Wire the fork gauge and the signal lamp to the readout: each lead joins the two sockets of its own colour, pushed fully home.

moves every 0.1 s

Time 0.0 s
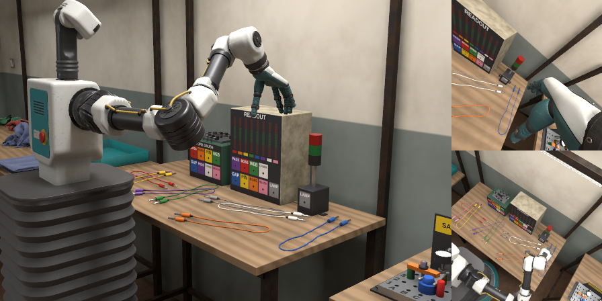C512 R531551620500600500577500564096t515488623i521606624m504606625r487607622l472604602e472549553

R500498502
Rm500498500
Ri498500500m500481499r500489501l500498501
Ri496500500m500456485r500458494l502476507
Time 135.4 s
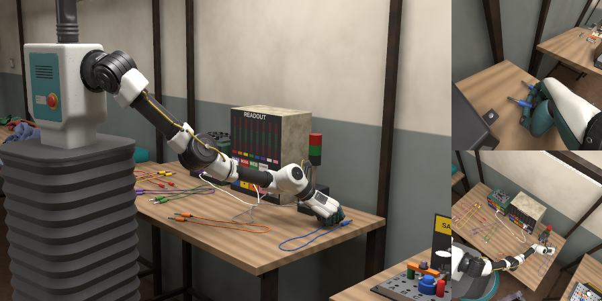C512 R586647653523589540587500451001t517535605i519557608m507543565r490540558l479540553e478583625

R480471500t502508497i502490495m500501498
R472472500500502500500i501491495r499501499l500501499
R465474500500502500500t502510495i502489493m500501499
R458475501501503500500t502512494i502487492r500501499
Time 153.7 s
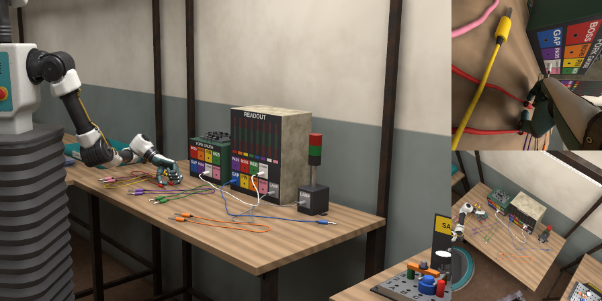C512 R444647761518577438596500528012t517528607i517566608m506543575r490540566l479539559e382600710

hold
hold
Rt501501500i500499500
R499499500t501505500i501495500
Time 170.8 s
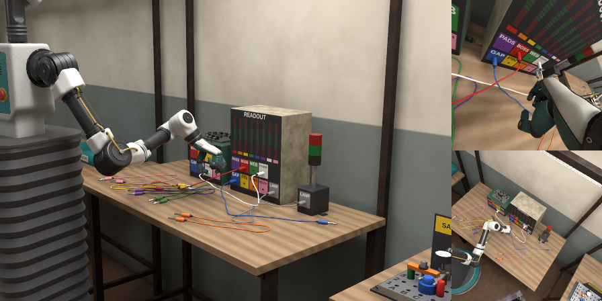C512 R487621706501599489600500504012t517528606i517566608m506543574r490540566l478539559e409592652

R491506494512534500500
R491505494511534498500
R491506494511533497500
R491505495511533495500
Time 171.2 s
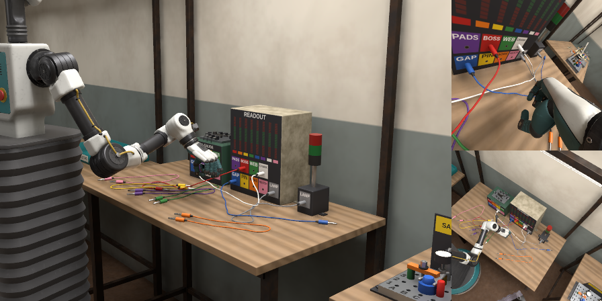C512 R484624704501600504593500462012t517528606i517566608m506543574r490540566l478539559e405595655

R490505495510533494500
R490505495509533493500
R491506495508533491500
R491506495507533490500
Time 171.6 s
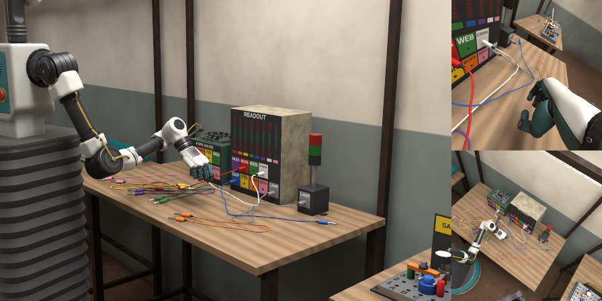C512 R480627702519597514560500420012t517528606i517566608m506543574r490540566l478539559e400598660

R491506496506533490500
R491505496505532490500
R492505497504530490500
R493504497502525491500
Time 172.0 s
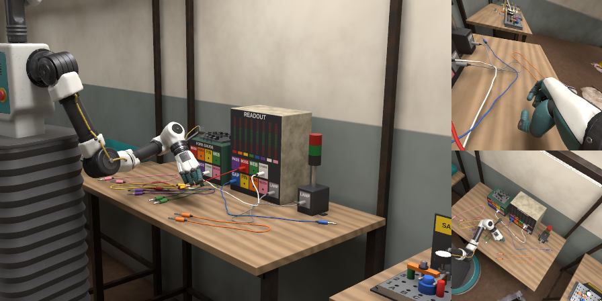C512 R478630700538592508519500402012t517528606i517566608m506543574r490540566l478539559e396600668

R495503497501520492500
R495502498500515495500
R497500499500509497500
hold
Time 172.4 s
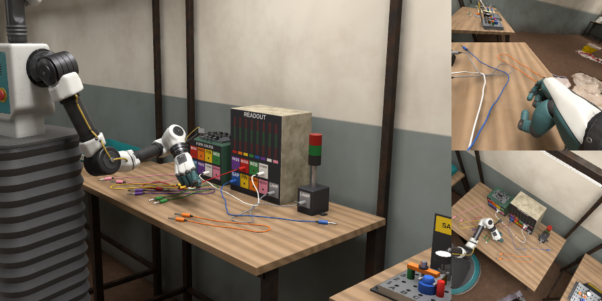C512 R477631699545590501501500400012t517528606i517566608m506543574r490540566l478539559e395600673

hold
R499499500500500500500
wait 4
R499498501
hold
hold
hold
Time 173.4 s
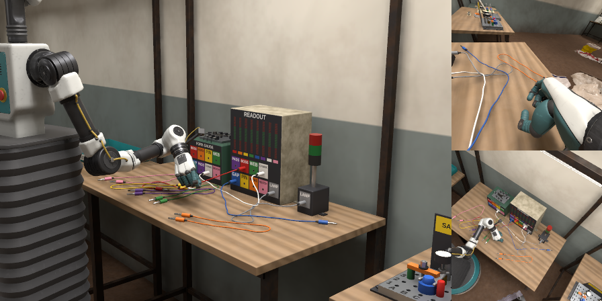C512 R477631699545589500501500400012t517528606i517566608m506543574r490540566l478539559e395600673

B501503503
B503514514
B506529530
B509544545
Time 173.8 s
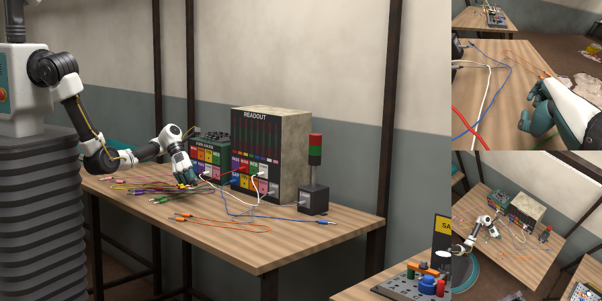C512 R472631712544590504507501400012t517528606i517566608m506543574r490540566l478539559e392600680

B511552553
B511554554
B510548548
B508537538
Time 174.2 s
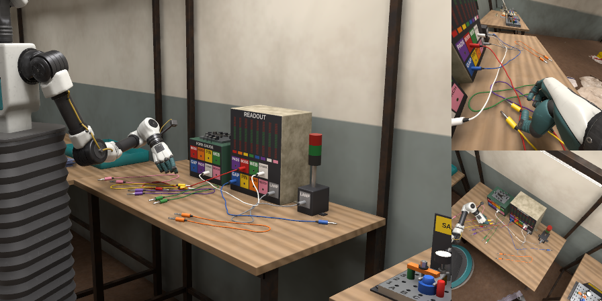C512 R449630752544589509521499402012t517528606i517566608m506543574r490540566l478539559e377600706

B505521523
hold
hold
hold
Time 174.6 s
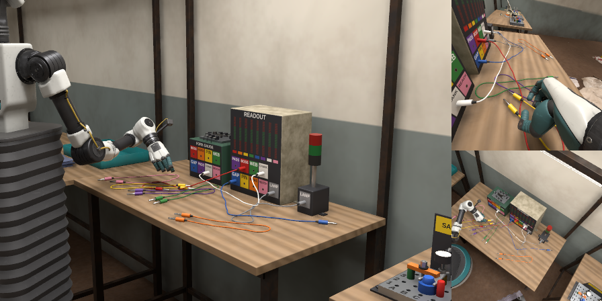C512 R447631756543589511524500403012t517528606i517566608m506543574r490540566l478539559e374600712

hold
hold
R495497503
hold
